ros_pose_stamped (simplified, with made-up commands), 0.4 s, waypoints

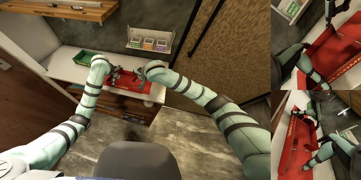R 533 13 862, 20 -2 -98, 75 65 14, 61, tips 13 -10 103, 12 90 104, 5 37 63. L 554 147 832, -4 1 -100, -98 20 4, 81, tips 12 30 90, 18 -110 90, 4 -108 93. Base. Camera 177 5 1283, 54 4 -84, 6 -100 -1
right_pose: {position: {x: 0.5332, y: 0.0131, z: 0.8616}, orientation: {x: 0.419, y: 0.903, z: 0.034, w: 0.094}}
right_gripper: {position: 0.0609}
right_thumb: {thumb_x: 0.0129, thumb_y: -0.0103, thumb_z: 0.1033}
right_index: {index_x: 0.0124, index_y: 0.0895, index_z: 0.1036}
right_middle: {middle_x: 0.0053, middle_y: 0.0368, middle_z: 0.0628}
left_pose: {position: {x: 0.5545, y: 0.1471, z: 0.8324}, orientation: {x: 0.633, y: -0.774, z: -0.015, w: 0.011}}
left_gripper: {position: 0.0806}
left_thumb: {thumb_x: 0.0120, thumb_y: 0.0303, thumb_z: 0.0899}
left_index: {index_x: 0.0177, index_y: -0.1101, index_z: 0.0901}
left_middle: {middle_x: 0.0038, middle_y: -0.1083, middle_z: 0.0930}
base: {forward: 0.0000, left: 0.0000, turn_left: 0.000}

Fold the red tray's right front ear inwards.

right_pose: {position: {x: 0.4527, y: 0.0036, z: 0.8636}, orientation: {x: 0.494, y: 0.864, z: 0.025, w: 0.094}}
right_gripper: {position: 0.0604}
right_thumb: {thumb_x: 0.0130, thumb_y: -0.0099, thumb_z: 0.1032}
right_index: {index_x: 0.0132, index_y: 0.0889, index_z: 0.1037}
right_middle: {middle_x: 0.0054, middle_y: 0.0369, middle_z: 0.0628}
left_pose: {position: {x: 0.5551, y: 0.1474, z: 0.8282}, orientation: {x: 0.633, y: -0.774, z: -0.012, w: 0.009}}
left_thumb: {thumb_x: 0.0110, thumb_y: 0.0261, thumb_z: 0.0931}
left_index: {index_x: 0.0179, index_y: -0.1074, index_z: 0.0921}
left_middle: {middle_x: 0.0039, middle_y: -0.1066, middle_z: 0.0938}
base: {forward: 0.0000, left: -0.0001, turn_left: 0.000}
